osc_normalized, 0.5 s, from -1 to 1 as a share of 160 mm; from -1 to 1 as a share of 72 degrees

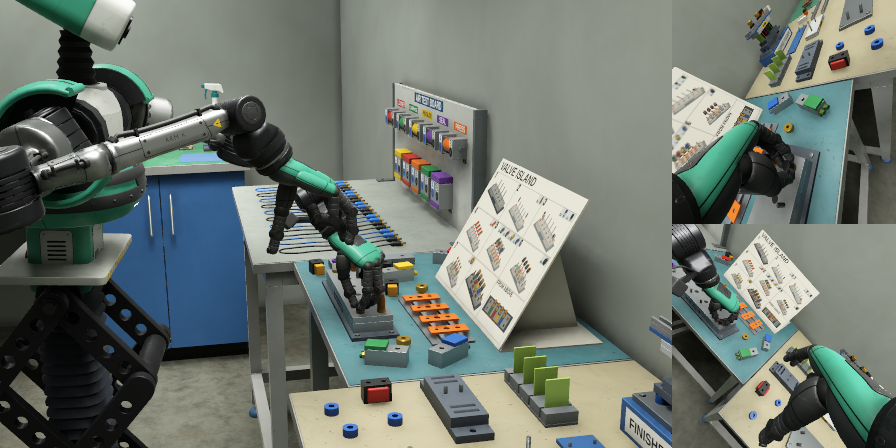R 407 -304 253, 1 -1 -100, 94 35 1, 96, tips 15 -12 123, 23 106 124, 6 106 125, -10 40 66, -21 39 60. L 505 -47 60, 4 1 -100, -76 64 -2, 6, tips 14 -34 124, 24 -55 125, 5 -55 125, -10 -43 56, -22 -42 51. Base. Camera 361 -1492 582, 7 97 -25, 100 -8 -2

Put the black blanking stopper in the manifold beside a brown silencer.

[0.000, 0.000, 0.000, 0.000, 0.000, 0.000, -1.00, 0.000, 0.000, 0.000, 0.000, 0.000, 0.000, 0.000, 0.000, 0.000, 0.000, 0.000, 0.000, 0.000, 0.000, 0.000, 0.000, 0.000, 0.000, 0.000, 0.000, 0.000, 0.74, 0.001, 0.124, 0.034, 0.013, -0.060, 0.021, 0.001, -0.086, 0.037, 0.000, 0.000, 0.000, 0.000, 0.000, 0.000, 0.000, 0.000, 0.000]
